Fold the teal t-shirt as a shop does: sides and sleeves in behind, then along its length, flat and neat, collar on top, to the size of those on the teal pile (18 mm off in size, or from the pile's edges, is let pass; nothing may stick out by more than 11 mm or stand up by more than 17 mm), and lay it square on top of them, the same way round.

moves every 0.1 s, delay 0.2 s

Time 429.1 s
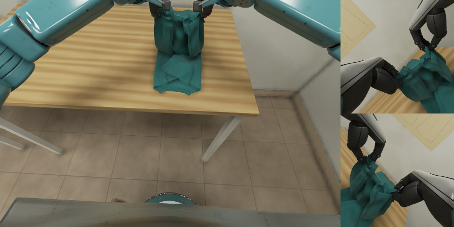C559 R524569379494594534486465593000t516546621i522559626m504552622e590546297 L489569380509594533477534409000t517456622i521440626m505441625e418551306

R499514484503500500500e509508494 L499514485504500500500
R499515484504500500500 L499515485504500500500
R500516484504500500500 L499516484503500500500e491510493
R499517484504500500500 L500517484503500500500e491510493
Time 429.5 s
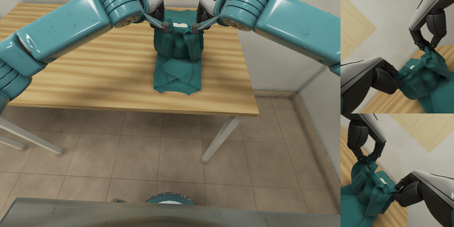C559 R524575372495592539486461591000t516546621i522559626m504552622e594550295 L489575374509592538477539411000t517456622i521440626m505441625e414557303

R500517485504500499500 L500517485504500500500
R499518486503500499500 L500518485504500500500
R499517486503500500500 L499517486504500500500
R499517486504500500500 L499517486504500499500
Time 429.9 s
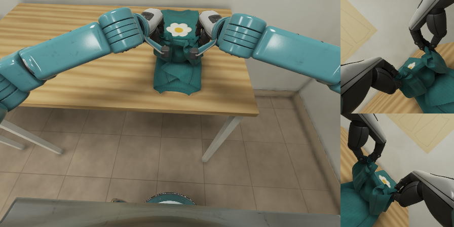C559 R524581366495590544486456589000t516546621i522559626m504552622e597555292 L489581368509590543477544413000t517456621i521440626m505441625e410562300

R500517486505500500500 L499517486505500499500
R500517487505500500500 L499517487505500500500
R500517488504500500500 L499517488504500500500
R499517489504500499500e502510494 L500516489504500500500e497510492
